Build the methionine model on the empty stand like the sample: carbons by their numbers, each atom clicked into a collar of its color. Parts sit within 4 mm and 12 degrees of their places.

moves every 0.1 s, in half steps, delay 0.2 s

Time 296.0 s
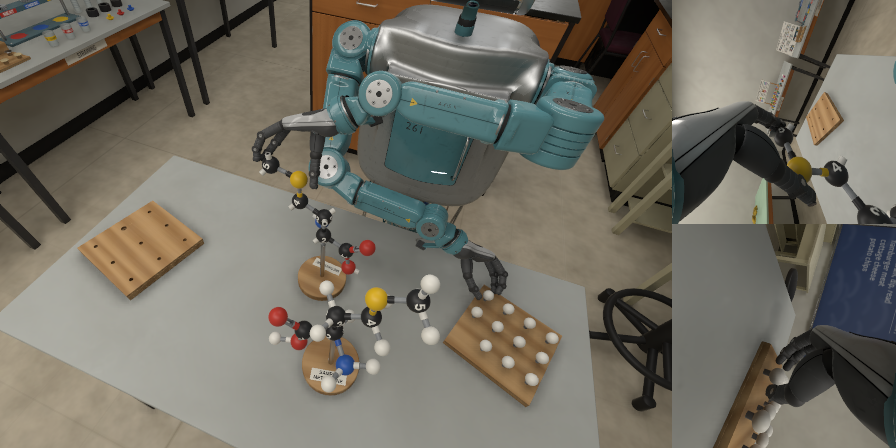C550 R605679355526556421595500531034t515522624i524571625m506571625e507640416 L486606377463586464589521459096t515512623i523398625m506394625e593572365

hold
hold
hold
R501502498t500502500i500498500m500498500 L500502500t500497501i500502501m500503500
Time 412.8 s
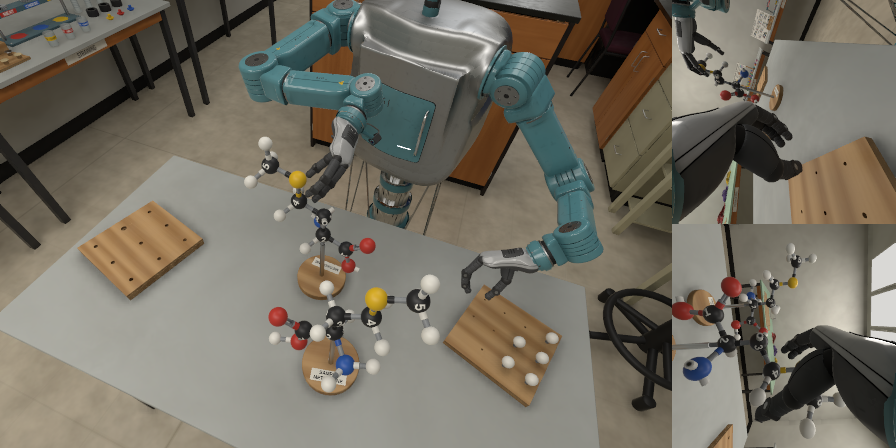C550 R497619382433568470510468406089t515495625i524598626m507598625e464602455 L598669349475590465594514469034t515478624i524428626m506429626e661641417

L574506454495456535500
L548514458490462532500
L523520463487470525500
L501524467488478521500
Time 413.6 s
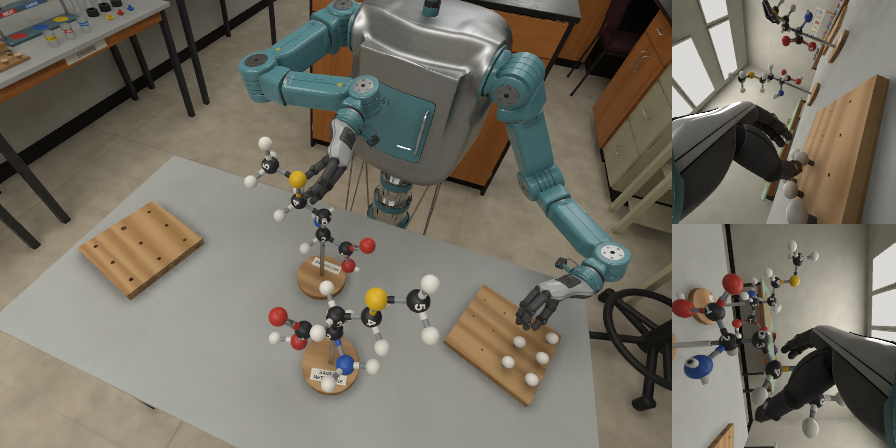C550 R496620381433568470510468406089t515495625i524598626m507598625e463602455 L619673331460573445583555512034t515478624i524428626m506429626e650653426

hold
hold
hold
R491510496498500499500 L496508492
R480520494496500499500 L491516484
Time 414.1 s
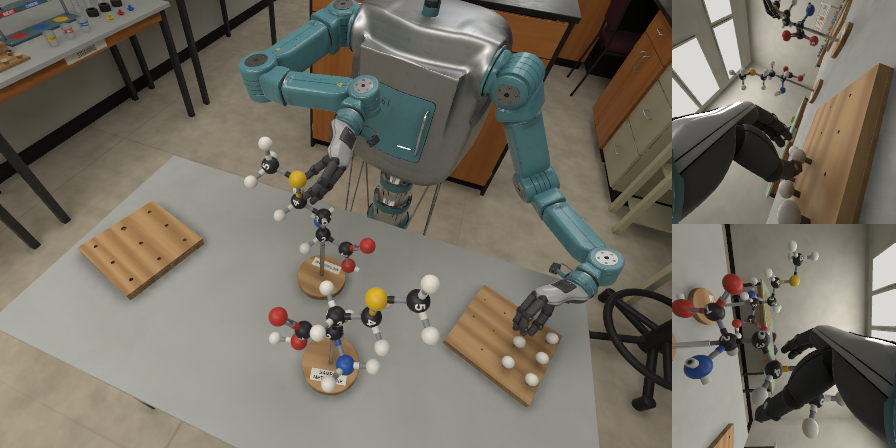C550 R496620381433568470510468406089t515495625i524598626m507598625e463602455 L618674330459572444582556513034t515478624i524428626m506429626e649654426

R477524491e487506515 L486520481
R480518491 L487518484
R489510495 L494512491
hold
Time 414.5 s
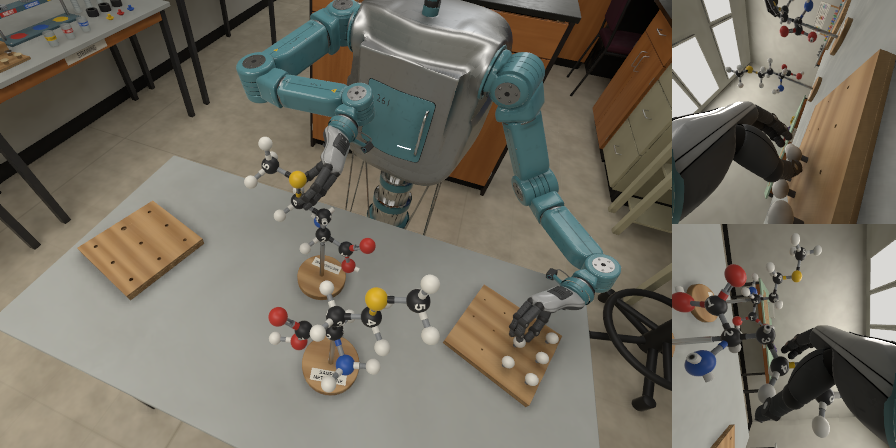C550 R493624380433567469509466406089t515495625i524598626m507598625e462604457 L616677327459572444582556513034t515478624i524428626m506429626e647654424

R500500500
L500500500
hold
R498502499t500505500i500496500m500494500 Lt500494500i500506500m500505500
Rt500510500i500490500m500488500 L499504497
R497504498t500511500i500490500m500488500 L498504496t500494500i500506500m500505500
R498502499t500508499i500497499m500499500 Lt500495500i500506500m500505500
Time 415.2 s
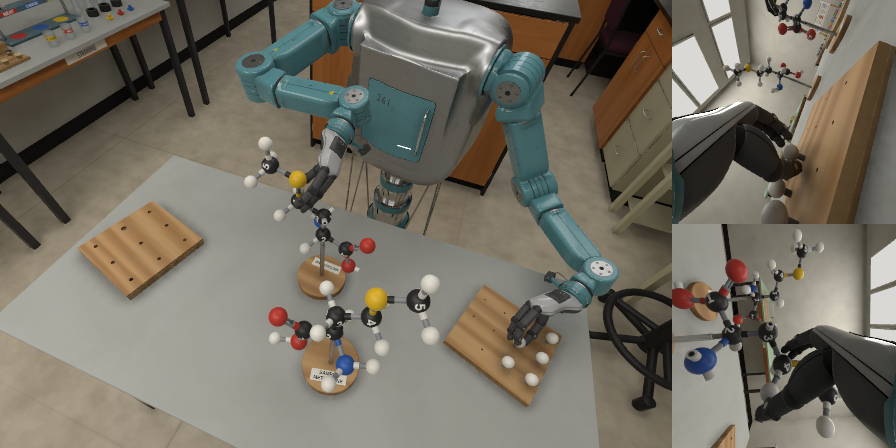C550 R492625379433567469509466406086t515496625i524597626m507597625e461604458 L616678326459572444582556513032t515477625i524430626m506430626e646654422

Rt501507501i499500500m500497500 Lt500499500i500502500m500501500
Rt502521501i499493501m500490499 Lt500495499i500503499m500502499
Rt503534498i498484501m499481498 Lt501492497i499503498m500503498
Rt503538495i499481500m499479497 Lt501492498
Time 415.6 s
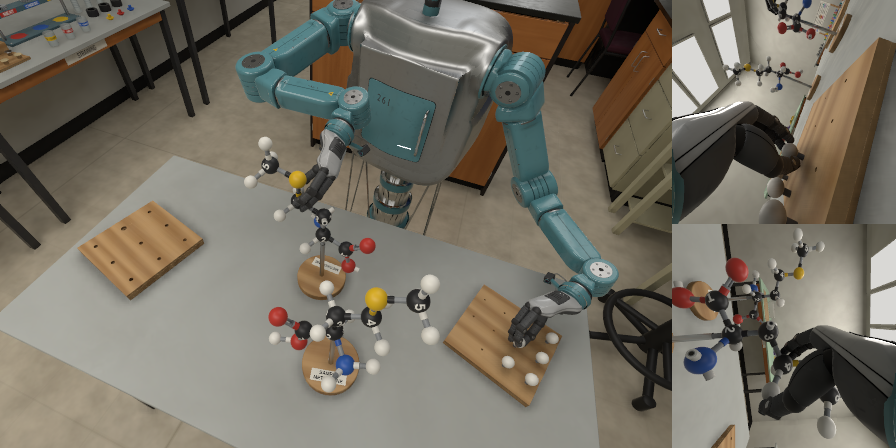C550 R491625379433567469509466406075t514502624i524592625m507592625e461604458 L616679325459572444582556513021t515471625i524436626m506435626e646654422

Rt503539494i498480499m500478496 Lt501492498i499505499m500504499
hold
hold
hold
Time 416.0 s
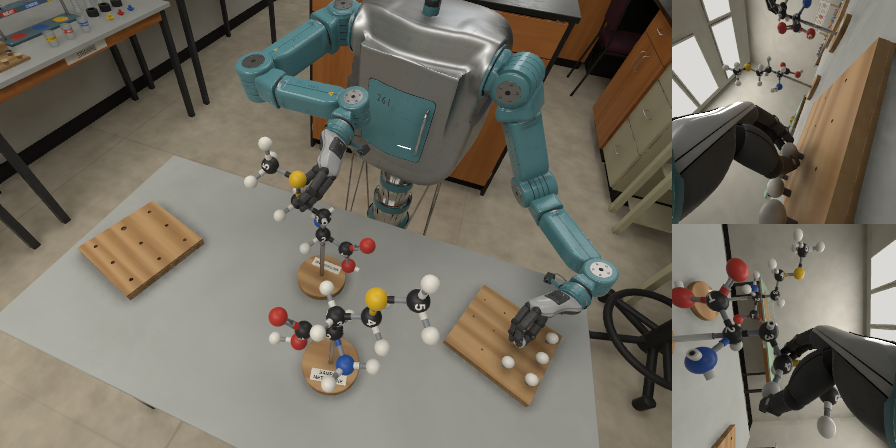C550 R492625379433567469510466406070t514505625i524590626m506590625e461604458 L616679325459572444582556513019t515470624i524436625m506436625e646654422

hold
hold
hold
hold
hold
hold
hold
hold
hold
hold
hold
hold
Ri498481499
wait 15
Rt502522499i498489500m500488499 L500478500
Rt500502500i500499500m500499500 L497456501502502501500
Rt500499500i500501500m500501500 L484438506508508503500
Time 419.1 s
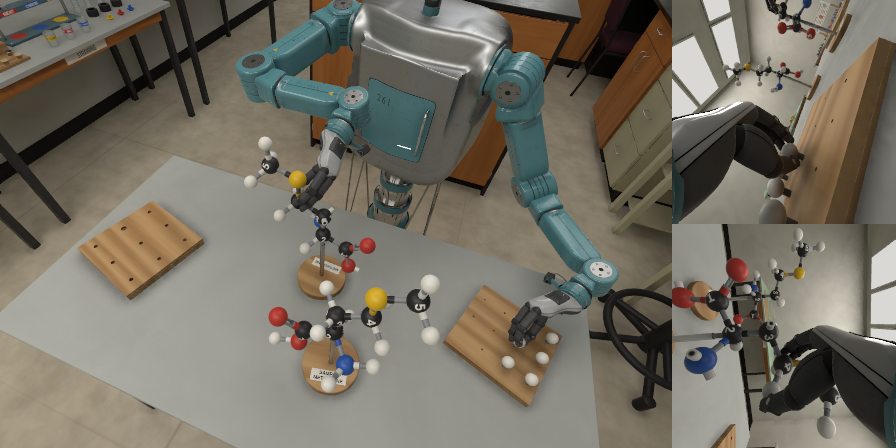C550 R492625379433567469509466406070t514505625i524590626m506590625e461604458 L616679325459572444582556513019t515470624i524437626m506436625e646654422

Rt500499500i500501500m500501500 L467428509512516504500
Rt500499500i500502500m500502500 L446420514515520506500
Rt500498500i500502500m500502500 L429416519515522506500
Rt501494500i500506500m500507500 L417416525515522506500
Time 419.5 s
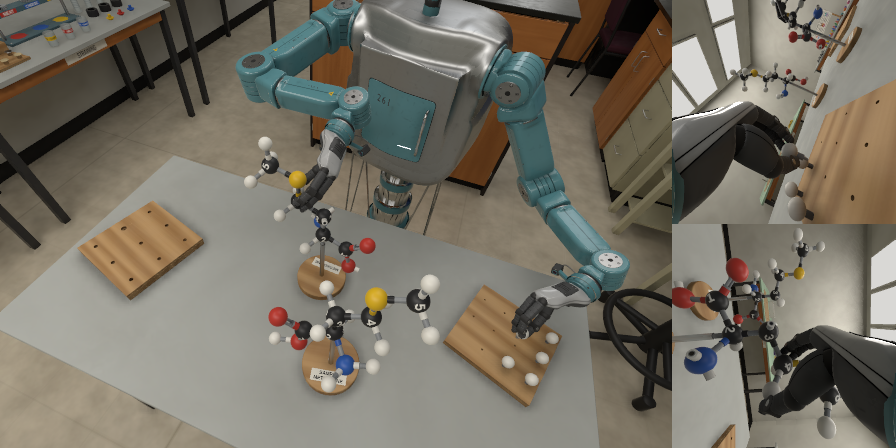C550 R492625379433567469509466406074t514502625i524592626m506592625e461604458 L612667327456574450582557511019t515470624i524437626m506436625e650651420

R502498501m501506500 L412416529515522503500
R509490504m501504500 L410418532515520503500
R520480509m501500500 L407420533513520502500
R526474511501500498500t500499500 L406422534512520501500
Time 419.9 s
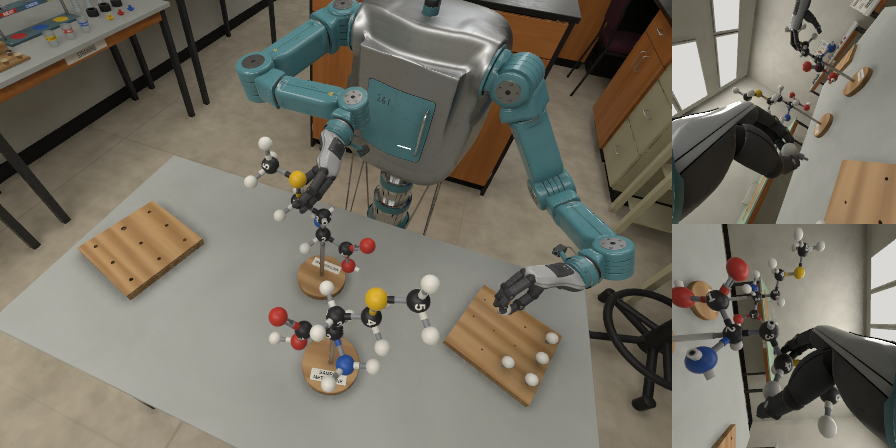C550 R491625379433567469509466406085t515497625i524598626m506598625e461604458 L595650332447577466581558505019t515470624i524437626m506436625e652647413

R528474512505500496500 L405424539512520501500
R535472512511498491500 L404426540510520500500
R543472515516494484500 L403426542511520498500
R548476519520492478500 L404428543509520497500t500493498
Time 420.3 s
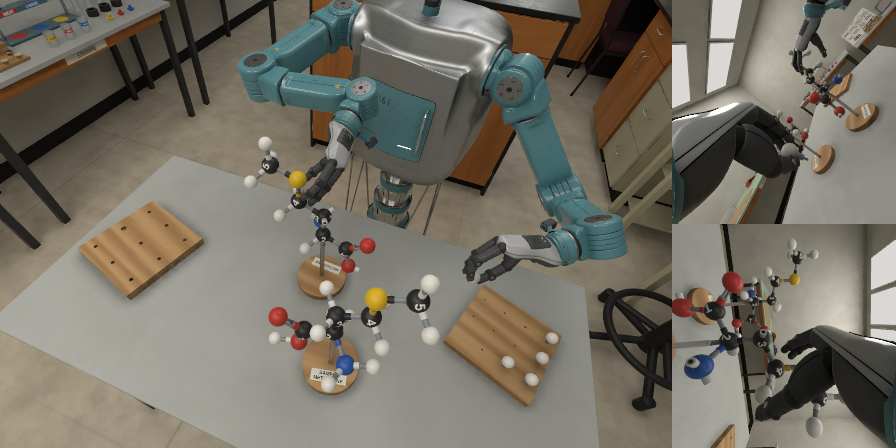C550 R496621381434569470509467406088t515495625i524598626m507598625e463602456 L576634340443580481582558499019t515470624i524437626m506436625e650642402

R551484521527488472500e512480486 L403430545508520496500
R552494526531484463500e505486493 L403430549508522496500
R550502530532480457500 L403430552506522495500
R542514534529476452500 L402432554505520493500
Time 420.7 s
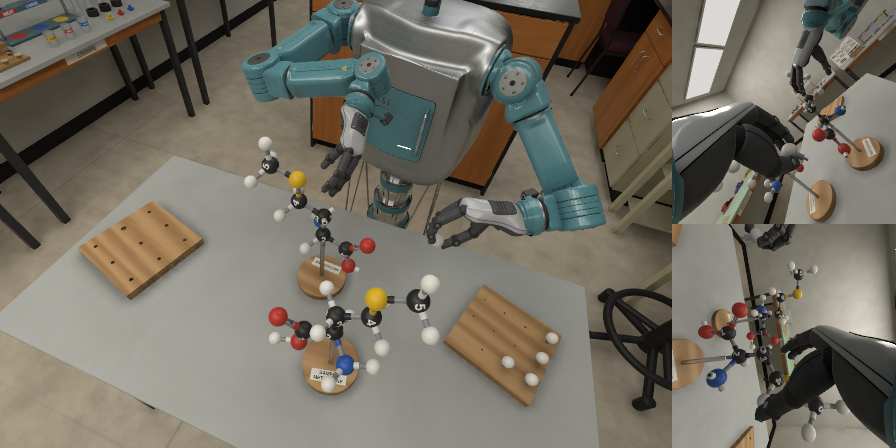C550 R507616385447581477511480403088t515495625i524598626m507598625e467599452 L556619350444583495583555491019t515470624i524437625m506436625e643634388

R530520533523474450500 L402432557504520491500
R515526537516474448500 L403434559502520490500
R502530540510474446500 L403436562501520488500
R485534546502476445500 L403438566500520486500
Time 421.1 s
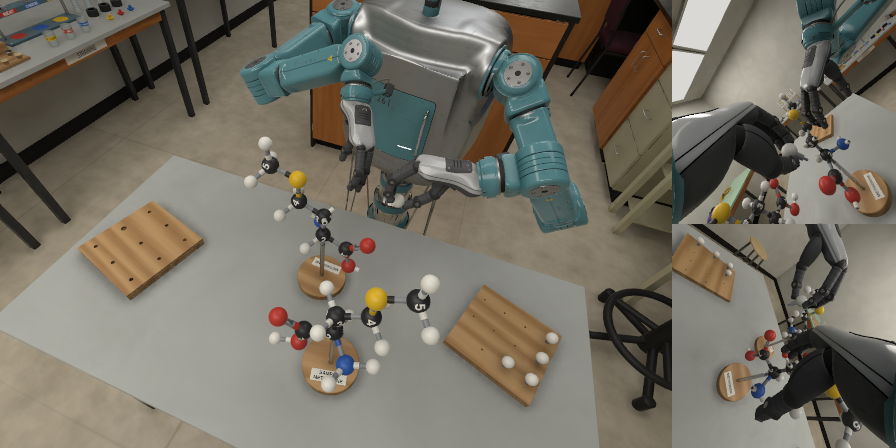C550 R517619393480597489523494403088t515495625i524598626m507598625e465605455 L536605362450586506584550481019t515470624i524437625m506436625e626624374

R470536550494478445500 L403440569499520484500
R449542560487482445500 L403444574495520482500
R431550571480490445500 L405450578492520480500
R414554582474498450500 L405458580488520475500
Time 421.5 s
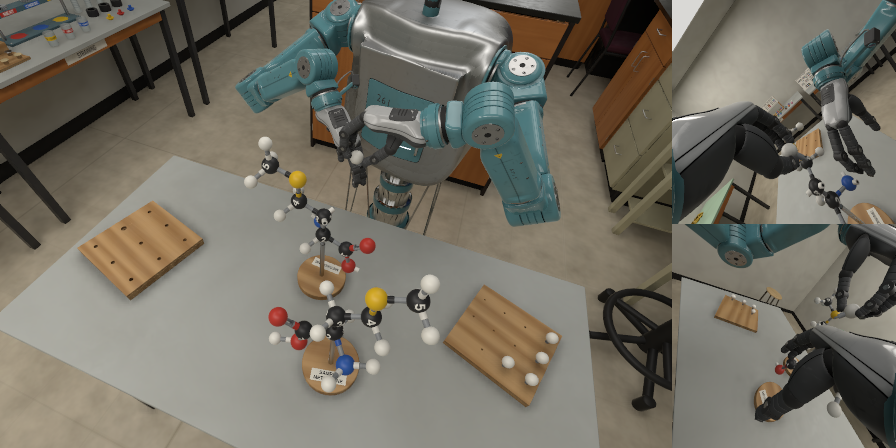C550 R517626402520598491536484408088t515495625i524598626m507598625e456622473 L516592376461591513585541468019t515470624i524437625m506436625e601611368

R407556589471506458500 L409468583483518471500
R407552592471512468500 L420486576476514471500
R413550591473516476500e542506668 L432504567471512472500
R420548588476518481500 L444520553469508474500e436430550
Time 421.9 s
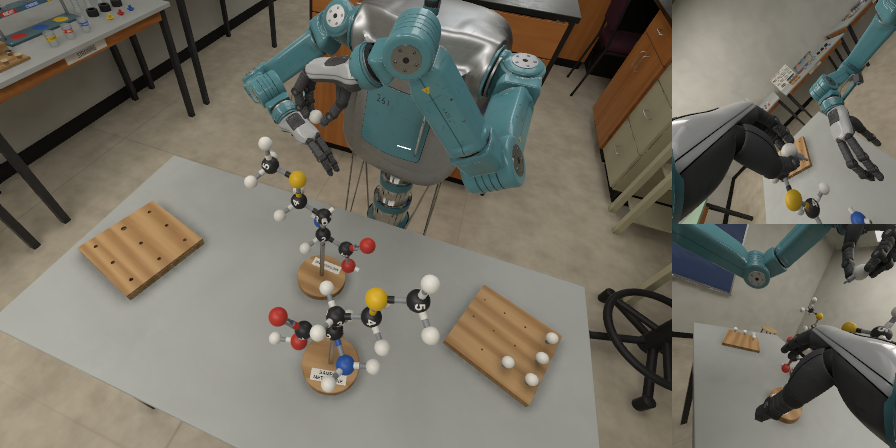C550 R501635418553581476529456415088t515495625i524598626m507598625e453635514 L497584392480597510585522453019t515470624i524437625m506436625e576592373

R426546590477520484500 L454534541467506474500e456436545
R425544594478522490500 L462548530464502478500e468442539
R423546607478526492500 L470568518458498480500e477456533
R422546619479530495500 L478586504454494483500e481464528
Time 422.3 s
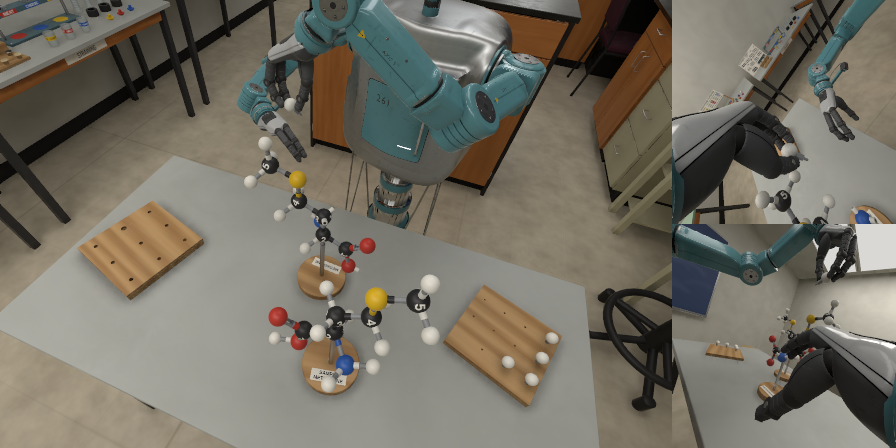C550 R484644436559566454510437423088t515495625i524598626m507598625e465636545 L485587404500599488584493446019t515470624i524437625m506436625e562577383

R427540627480532501500 L486598493451492486500e490468522
R433536631482534505500 L494608484451490490500e487482518
R439530633486536510500 L501616471449490494500e488506511
R444524637489538512500 L507618466451490497500e484536501
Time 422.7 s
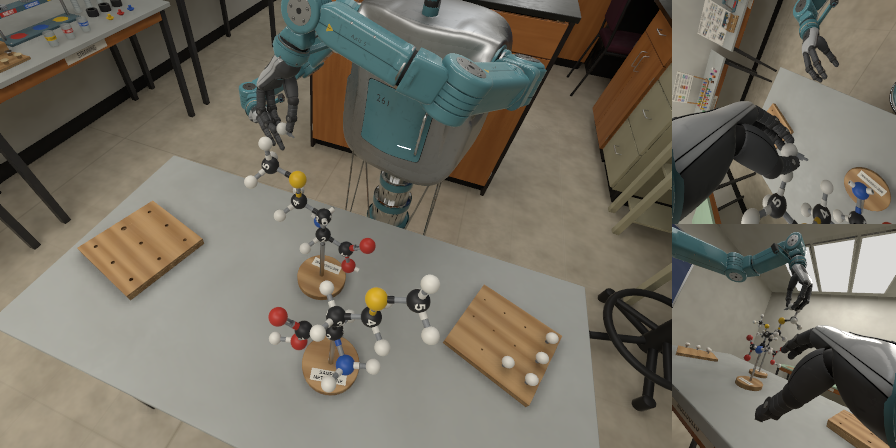C550 R468652459548556433493426433088t515495625i524598626m507598625e488640561 L481604404514589457583466455019t515470624i524437625m506436625e558569390

R452518640491540516500 L513612463454490503500e486568493
R459512637492540519500 L517602465459490503500e491586489
R472500622496540524500e581502495 L519578472465492505500e497582491
R484496601499538526500e575510486 L523562477472494505500e505574489
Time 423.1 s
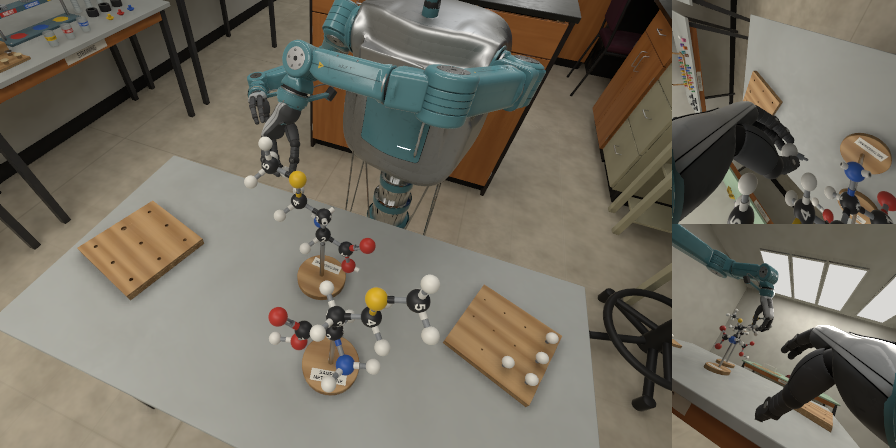C550 R454656487522553418483419443088t515495625i524598626m507598625e508640567 L482627396521569430584451477019t515470624i524437625m506436625e555576390

R494496569501532523500e565510484 L528544478481496504500e514558483
R500498542503524517500 L528532481489498502500e517544483
R502498518503512509500 L518514488e514524487
hold
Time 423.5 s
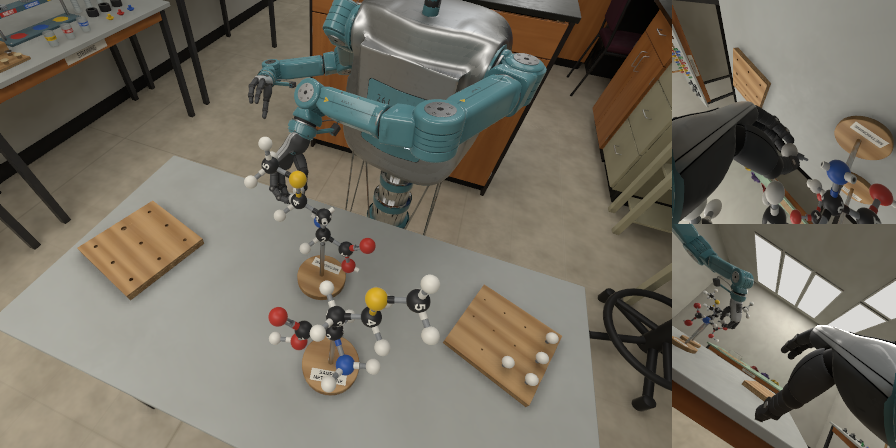C550 R448655508490553416484415449088t515495625i524598626m507598625e523640566 L487640391522554418587451491019t515470624i524437625m506436625e556591388

hold
R501502498498500499500
hold
hold
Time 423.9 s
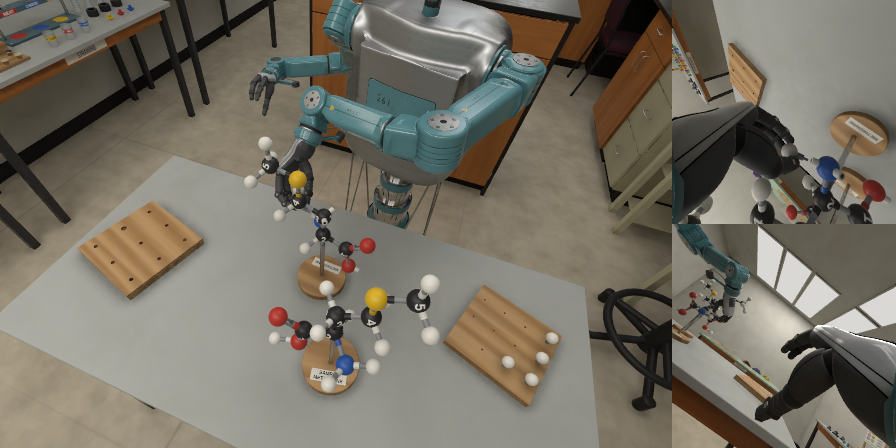C550 R448655511483553417485416449088t515495625i524598626m507598625e526640565 L489642389522552418587451493019t515470624i524437625m506436625e557594386

hold
hold
L503502499499502502500
L506504499499504504500e511514491
L506504499e511516491
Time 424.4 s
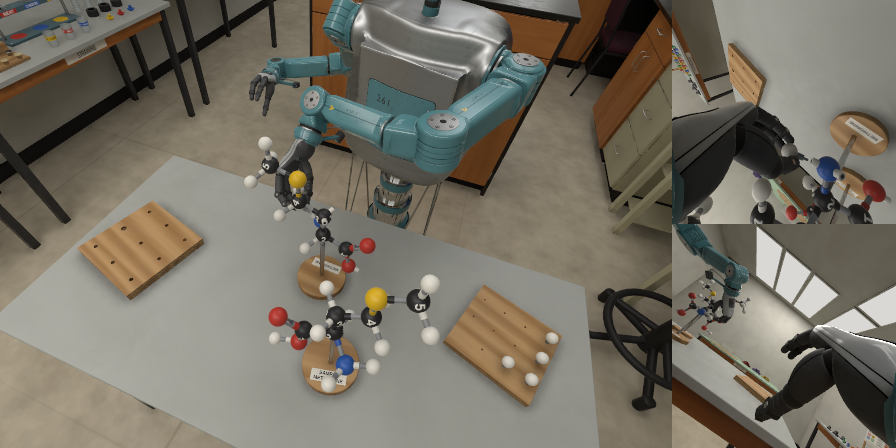C550 R448655510483553417485415449088t515495625i524598626m507598625e526640565 L489642389522552418587451492019t515470624i524437625m506436625e557594386

L505504496
L502502497
L504502498
L507502497
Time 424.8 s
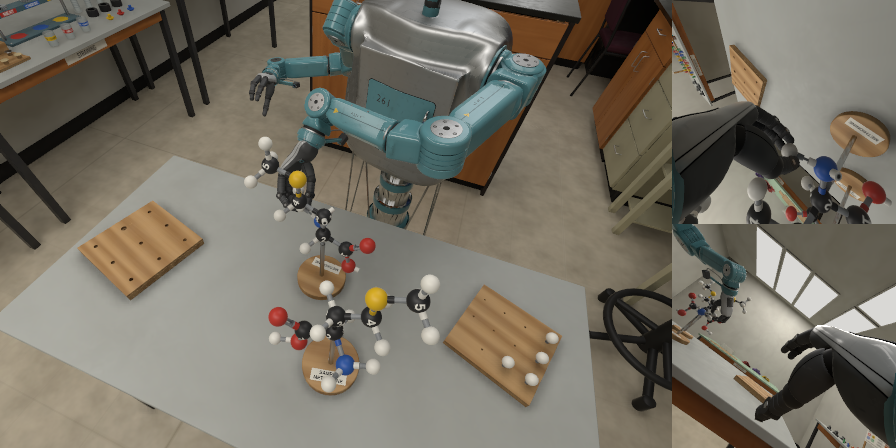C550 R448655510483553417485415449088t515495625i524598626m507598625e526640565 L490643389520552417588453491019t515470624i524437625m506436625e559596385

L508504496
L507504497
L503502499
hold
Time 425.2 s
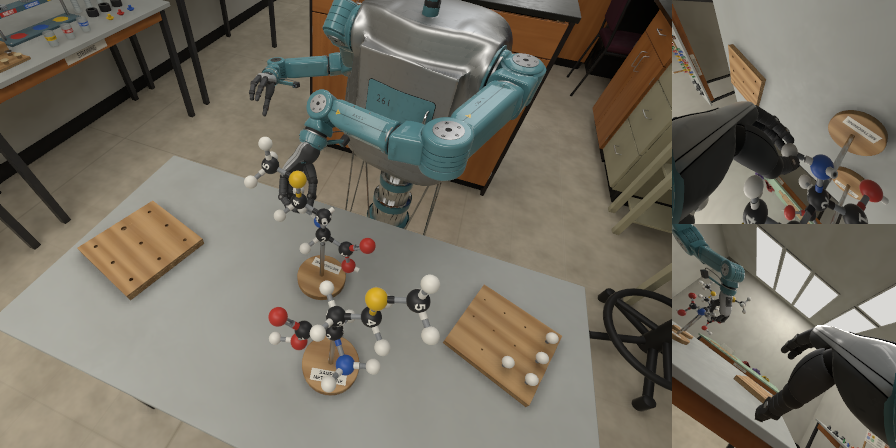C550 R448655510483553417485415449088t515495625i524598626m507598625e526640565 L492643388520552417588453491019t515470624i524437625m506436625e560596384

hold
hold
R496506495501494498500 Lt501496499i500502499m500502499
R495512489502486497500 Lt500501500i500501500m500501500
R495518479502480497500 Li500499500m500499500
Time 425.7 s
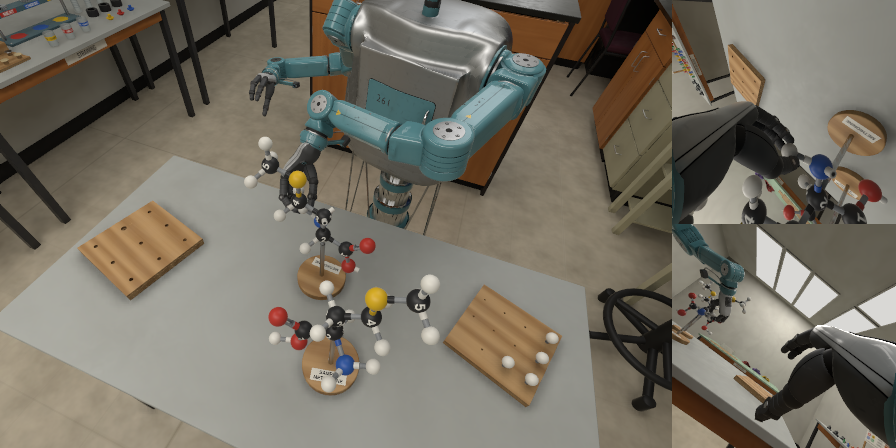C550 R448655510483553417485415449088t515495625i524598626m507598625e526640565 L492643388520552417588453491019t515470624i524437625m506436625e560596384

R496522471502478497500 Lt500501500i500498500m500498500
R501528457503476495500 Lt500502500i500497500m500497500
R506530446505472496500 Lt500503500i500497500m500497500
R513528436504470501500 Lt500505500i500494500m500495500
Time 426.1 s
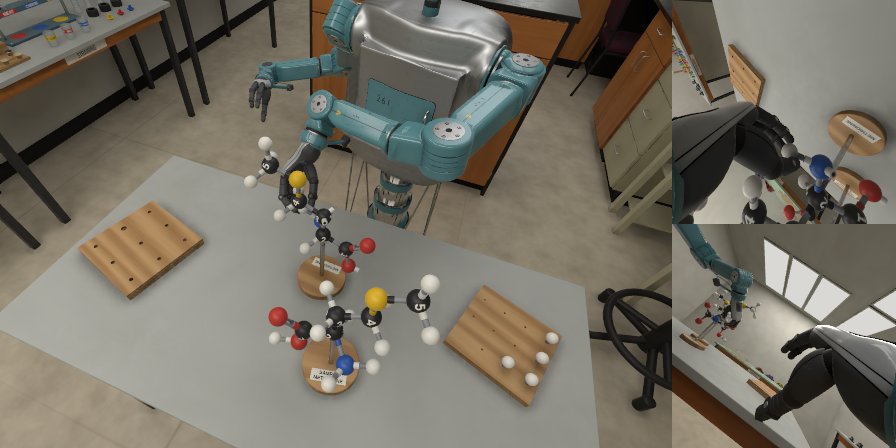C550 R448659505497555416490416446088t515495625i524598626m507598625e518641565 L492643388520552417588453491022t515472624i524435625m506435625e560596384

R519526430505470503500 L499498502
R524524427507472505500e457508485 L498492510m500497500
R528520424508472506500e459506486 L494486523
R530514426507472507500e461508483 L493480531502500501500
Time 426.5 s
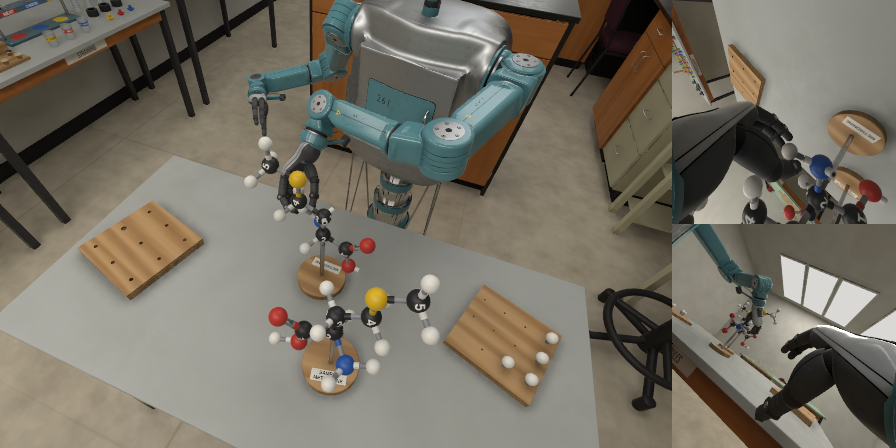C550 R452665492514557419502418442088t515495625i524598626m507598625e508644562 L492643388520552417588453491032t515477624i524430625m506430625e560596384

R533512428506474509500e463510479 L491476535504500501500
R536508427505474511500 L489466541511502498500
R538504427505474513500 L486456551521504498500
R540500428507474515500 L487440561530506499500e486466513
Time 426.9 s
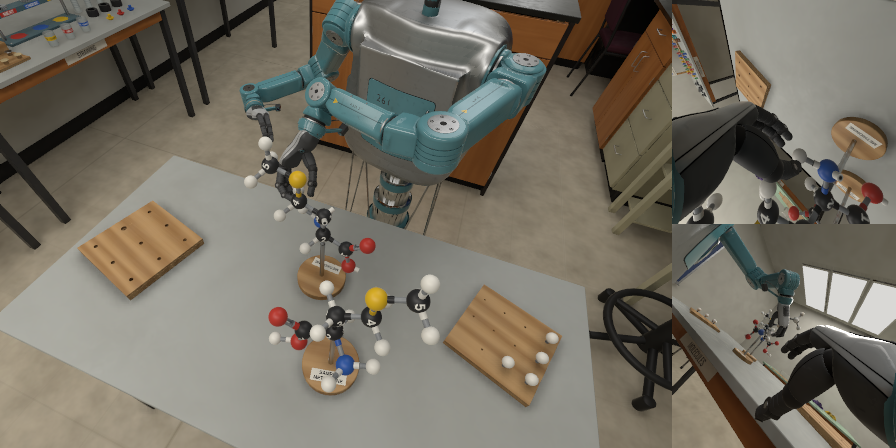C550 R459669476526562426519422440088t515495625i524598626m507598625e500646559 L490639395519554418588453490033t515477624i524429625m506429625e557595386

R542498429507476517500 L487426569539506500500
R543496430506476519500 L492414568547506503500
R545492431505478521500 L498410559554508506500
R545488431506478523500 L504412539557506513500
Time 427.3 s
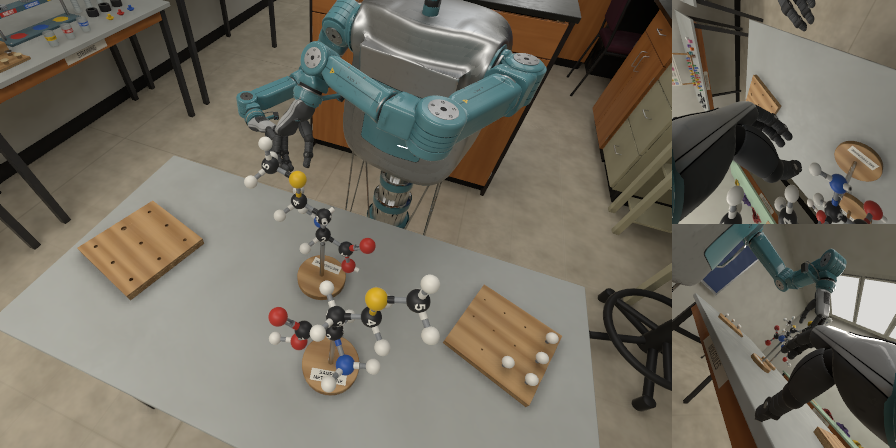C550 R467669461531569435538428442088t515495625i524598626m507598625e492648553 L487626409517572433587457475033t515477624i524429625m506429625e554589389

R547486433506478523500 L515420517558504518500
R546486434505480525500e453500463 L530436484556500522500
R543484438503482527500 L546452454552494526500
R542480439505484528500 L568474423544488531500
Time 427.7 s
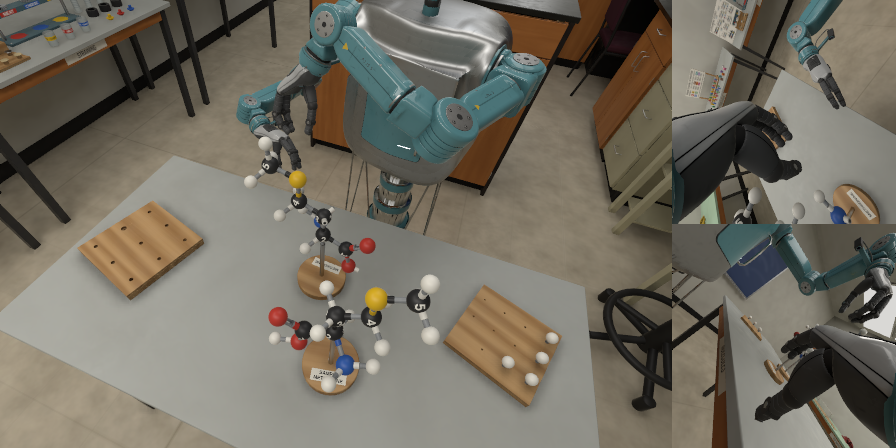C550 R477667447529577443558439447088t515495625i524598626m507598625e484649546 L489609417506594467588480458033t515477624i524429625m506429625e558588386

R541478441504484529500 L586496401537484531500
R540476442501486530500 L597518392528482529500
R538474446501488530500 L600532394520480524500
R535474449501488530500 L601540400511480520500
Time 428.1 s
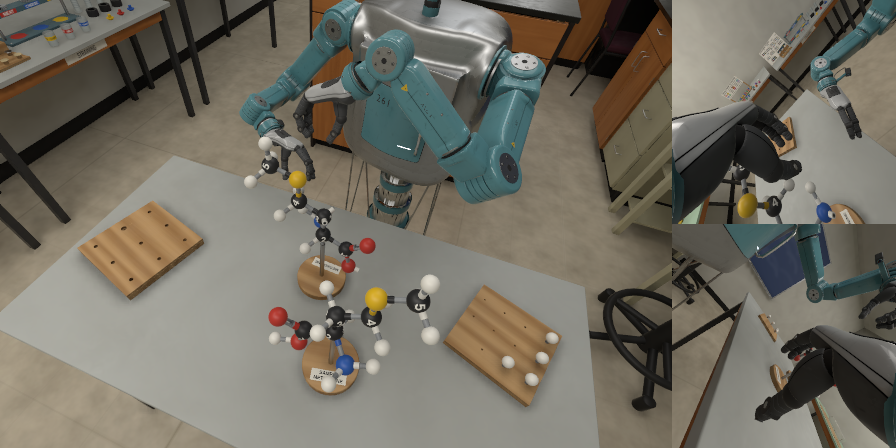C550 R485664435519584449576455453088t515495625i524598626m507598625e474649536 L503605401486599496593512465033t515477624i524429625m506429625e579601372

R534474448500490532500 L603546404507480517500
R531472448498492530500 L605550408503480514500
R531470448497492532500 L608552411502480511500
R530470450497494532500 L608554414499480509500e652504547
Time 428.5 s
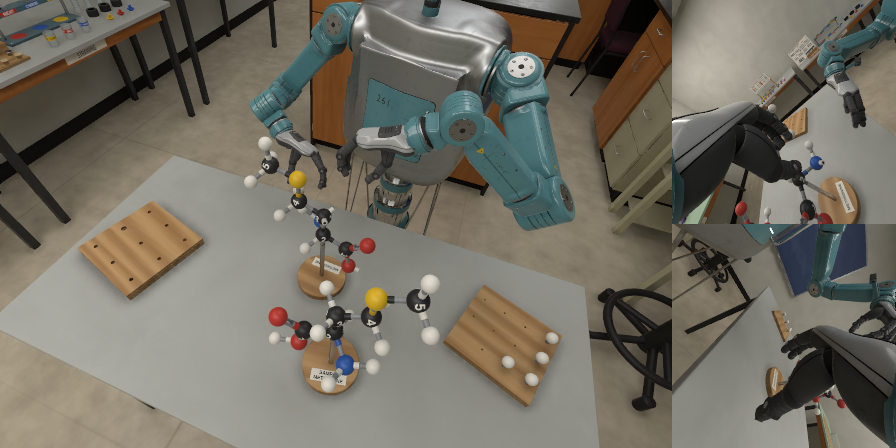C550 R492658424503587450587474459088t515495625i524598626m507598625e468649522 L524614380471596501594529480033t515477624i524429625m506429625e612616369

R529468452497496532500 L609556417497480508500
R527468453496496531500e505494419 L610556423495480507500
R525470457493496531500 L608556429494480505500
R521474459492498529500 L597552438492482504500
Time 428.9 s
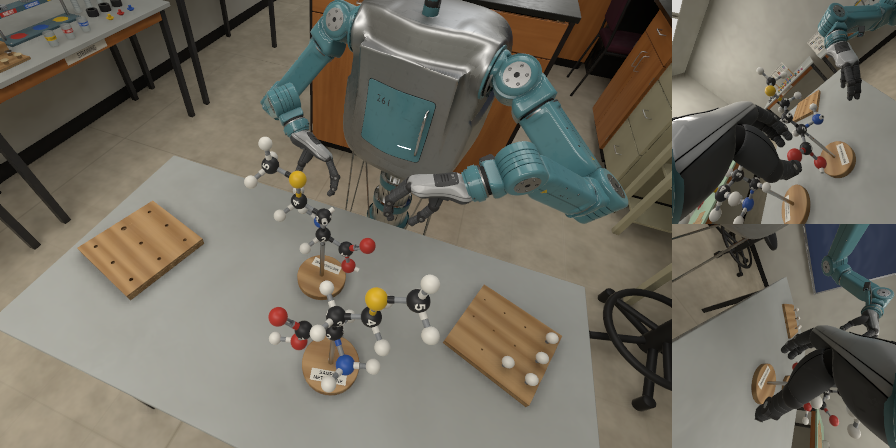C550 R497652413485584449593494463088t515495625i524598626m507598625e465648505 L546625362464593496593536493033t515477624i524429625m506429625e644618378

R518476464495500525500 L586548446492486502500e565470550
R517478465494500523500 L582550448493486500500e541514550
R518478464493500524500 L593556443492484502500
R517478461491500528500 L608564439490480500500
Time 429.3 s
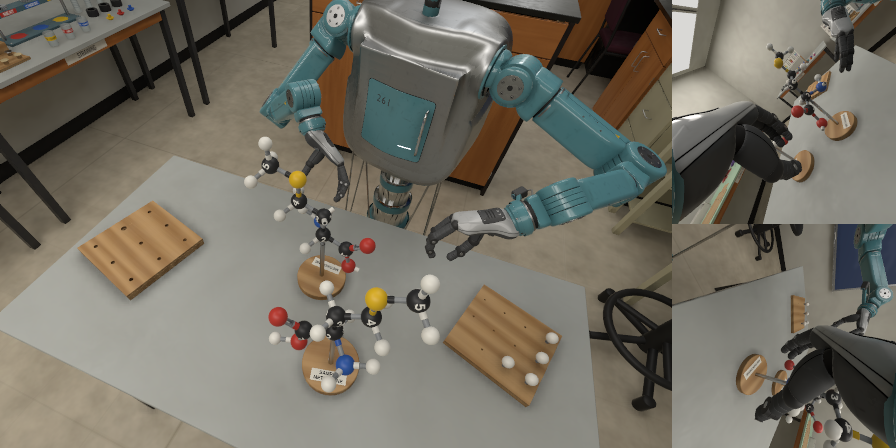C550 R501646405469577445593512464088t515495625i524598626m507598625e467645490 L565635349462591486592539502033t515477624i524429625m506429625e664610390

R516482463491500528500 L615570436487478498500
R513486467491500523500 L610574435485478497500
R509492472492502519500 L603578435483480496500
R506496477493502517500 L594582438483480493500e493536531
